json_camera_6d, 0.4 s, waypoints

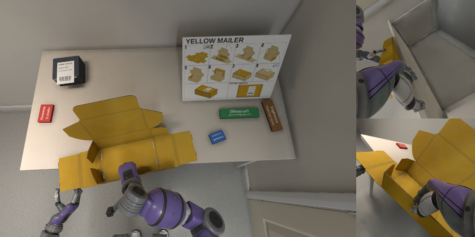R -187 229 829, 0 36 93, -41 -85 33, 0, tips 17 42 124, 21 55 125, 5 52 124, -12 49 122. L -484 304 914, -33 -87 37, -94 31 -11, 60, tips 15 -9 124, 21 -84 126, 4 -85 125, -13 -85 122. Base. Camera 1721, 1 -32 -95
{"right": {"position": [-0.187, 0.229, 0.829], "rotation": [-0.913, 0.382, -0.143, -0.408, -0.851, 0.330], "gripper": 0.000, "thumb": [0.017, 0.042, 0.124], "index": [0.021, 0.055, 0.125], "middle": [0.005, 0.052, 0.124], "ring": [-0.012, 0.049, 0.122]}, "left": {"position": [-0.484, 0.304, 0.914], "rotation": [0.020, 0.388, 0.922, -0.943, 0.314, -0.112], "gripper": 0.060, "thumb": [0.015, -0.009, 0.124], "index": [0.021, -0.084, 0.126], "middle": [0.004, -0.085, 0.125], "ring": [-0.013, -0.085, 0.122]}, "base": [0.000, 0.000, 0.000]}

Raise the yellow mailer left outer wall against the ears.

{"right": {"position": [-0.187, 0.229, 0.829], "rotation": [-0.913, 0.381, -0.143, -0.407, -0.851, 0.331], "gripper": 0.000, "thumb": [0.018, 0.073, 0.108], "index": [0.019, 0.036, 0.116], "middle": [0.005, 0.045, 0.121], "ring": [-0.011, 0.044, 0.120]}, "left": {"position": [-0.494, 0.268, 0.865], "rotation": [0.202, 0.357, 0.912, -0.938, 0.337, 0.076], "gripper": 0.061, "thumb": [0.015, -0.009, 0.124], "index": [0.021, -0.085, 0.125], "middle": [0.004, -0.085, 0.125], "ring": [-0.013, -0.085, 0.122]}, "base": [0.000, 0.000, 0.000]}
